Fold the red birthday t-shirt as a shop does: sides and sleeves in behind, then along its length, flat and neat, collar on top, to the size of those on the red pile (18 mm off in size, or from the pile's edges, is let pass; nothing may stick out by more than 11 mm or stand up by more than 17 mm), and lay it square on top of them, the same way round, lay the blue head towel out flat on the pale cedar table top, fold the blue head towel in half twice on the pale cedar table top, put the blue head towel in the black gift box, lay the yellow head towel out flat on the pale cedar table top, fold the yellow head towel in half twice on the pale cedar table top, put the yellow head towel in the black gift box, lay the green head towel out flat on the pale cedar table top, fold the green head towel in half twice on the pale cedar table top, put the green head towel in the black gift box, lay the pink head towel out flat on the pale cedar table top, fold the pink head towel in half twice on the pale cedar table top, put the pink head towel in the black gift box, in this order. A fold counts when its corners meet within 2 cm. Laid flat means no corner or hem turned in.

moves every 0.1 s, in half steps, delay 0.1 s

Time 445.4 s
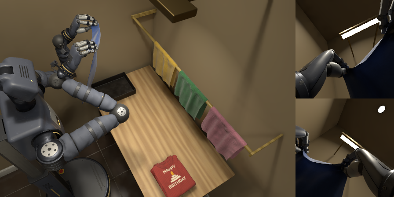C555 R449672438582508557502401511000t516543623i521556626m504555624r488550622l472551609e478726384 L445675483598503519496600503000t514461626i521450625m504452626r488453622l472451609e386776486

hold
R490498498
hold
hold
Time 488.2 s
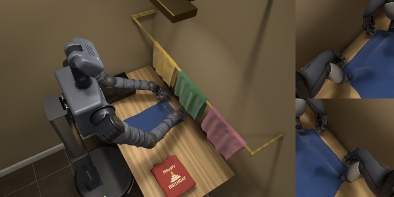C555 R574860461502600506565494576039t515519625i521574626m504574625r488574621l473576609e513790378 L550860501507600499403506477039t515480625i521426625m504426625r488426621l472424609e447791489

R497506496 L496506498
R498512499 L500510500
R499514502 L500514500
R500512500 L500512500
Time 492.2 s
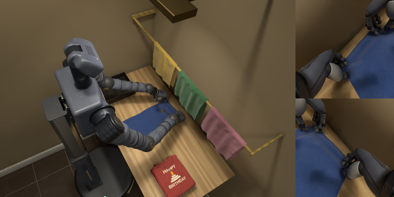C555 R572864459504599509565490576006t516539622i521559624m504563625r488558621l472560609e510792376 L548864500510599500403510477021t515471624i521435625m504435625r488435621l472432609e444793488

Lt500510501
hold
R500500500r500499500l500499500 L496506500
R500498500 L496504500t501506501
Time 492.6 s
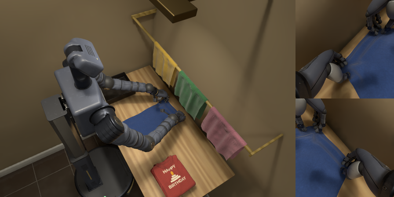C555 R572864459504599509565490576009t516537623i521560625m504562625r488557621l472559609e511792376 L548864500510600500403509477025t514475624i521435625m504435625r488435621l472432609e444793488

Lt501505501
R500500500t499491501i500505500m500503500r500508500l501509500 Lt501503501
Rt499490501r500508500 Lt501502501
Rt499490501r500508500l501506500 L500500500t501501501
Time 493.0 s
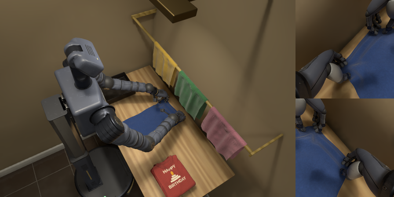C555 R572864459504599509565490576015t515532624i521562625m504564625r488560621l472563610e510792375 L548864500510600500403509477026t515476625i521435625m504435625r488435621l472432609e444793488

Rt499492501i500502500l500503500 Lt501500501
Rt500494501
Lt501498500
Rt500496501
Rt500493501i500504500m500504500r500504500l500504500 Lt500499499i500498500m500498500r500498500l500498500
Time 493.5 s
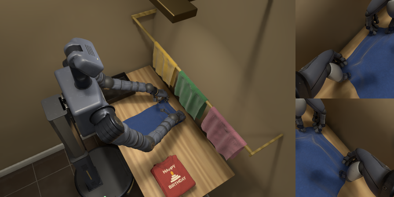C555 R572864459504599509565490576024t515526624i521565625m504565625r488566621l473568610e511792375 L548863500509600500403509477026t515475626i521435625m504435625r488435621l472432609e444793488

Rt500484500i500512500m500512500r500512500l500512500 Lt500509499i500490501m500490501r500489500l500490500
Rt501473499i500520500m500520500r500516501l499520500 Lt500520498i500482500m500483500r500481500l500483500
Rt501469498i500520500m500519500r500519500l501517499 Lt500528497i500479500m500482500r500483501l500482500
Rt501473497l501509499 Lt500525498m500485500r500486500l501488500
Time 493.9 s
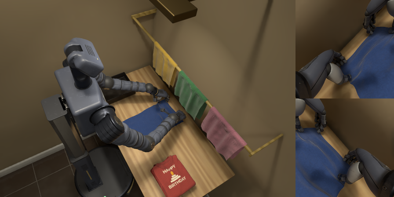C555 R572863459504599509565490576063t516506624i521584626m504584625r488582622l472587610e511792375 L548863500510600500403509477057t516491624i521418625m504419625r488418622l472415610e444793488

Rt500482497l501504499 Lt500518498m500492500
Rt499491498i500501500m500502500r500503500l500503499 Ll500498499
Rt498498499 Lt498503499
Rt498503500 Lt498499500
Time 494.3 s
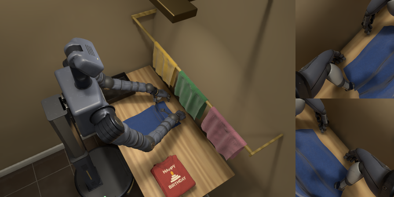C555 R572864459504600509565491576085t517489622i521589625m504589625r488590622l473590609e511792375 L548864500509600500403509477081t516508622i521411625m504411625r488411622l473412610e444793488

Rt498507501 Lt498496500
Rt498509502 Lt499492502
Rt498510501 Lt500491502
Rt499510501 Lt500492502
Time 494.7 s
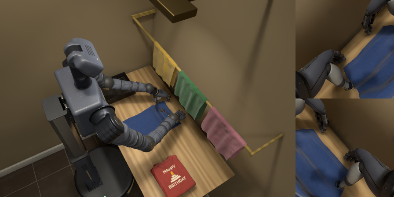C555 R572863459504600509565491576079t515495623i521589625m504589625r488590622l473590609e511792375 L548864500509600500403509477076t514502623i521411625m504411625r488410622l473412610e444793488

Rt499509500 Lt501493501
Lt501495500
Rt499505500 Lt501496500
Rt500503500
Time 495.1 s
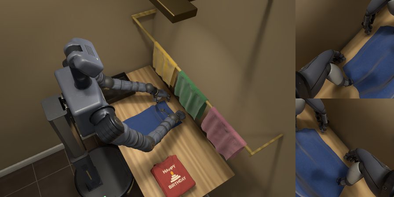C555 R572863459504600509565491576070t514504623i521589625m504589625r488590622l473590609e511792375 L548863500509600500403509477069t515495624i521411625m504411625r488410622l473412610e444793488

Rt500503501
hold
R502502501 L502500501t500499500
R500498500t501502500 L502496501
R500492500t501502500 L502488501
R500484500t501501500 L500482500t500501500
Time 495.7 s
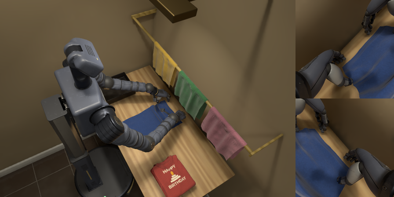C555 R572863459504600509565491576067t514507624i521589625m504589625r488590622l473590609e510792375 L548863500509600500403509477068t515494624i521411625m504411625r488410622l473412610e444793488

R500482500t500498501 L498482499t500502500
R498486499498502499500t500497501 L497488496499498502500
R495494496496506503500t500497500 L496494489500494504500
R489498490495508502500 L494498480500492504500
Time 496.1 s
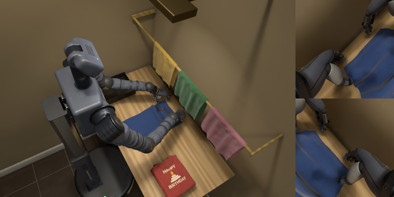C555 R572860459504600508565491575068t515506625i521589625m504589625r488590622l473590609e510792374 L548860500509600500403509476069t515495624i521411625m504411625r488410622l473412610e443794489

R485500484495508502500 L490500473499490506500
R482500483495510502500 L489500473501490507500
R487500485495510502500 L489500475501492507500
R493504492495506502500 L495504487500494504500
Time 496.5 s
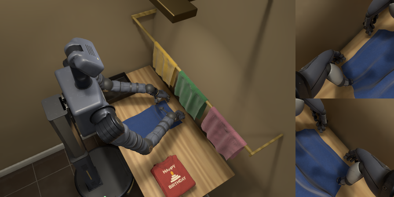C555 R569860455503600504571495571070t515504624i521589625m504589625r488590622l473590609e506795372 L546860494504600501405504469070t515496624i521411625m504411625r488410622l473412610e442796483

R496510498 L500510496
R497516501497502501500 L500516500499498502500
R500516500 L500516500
R500514500 L498514499
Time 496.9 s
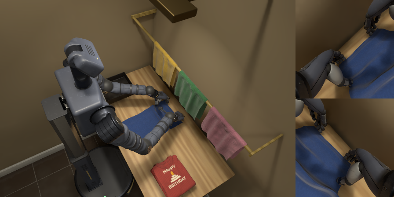C555 R568862454502600502572497569070t515504624i521589625m504589625r488590622l473590609e506795373 L545862493502600500406502467070t515496624i521411625m504411625r488410622l473412610e443796482

R500510500 L498510499
L500504500
hold
hold
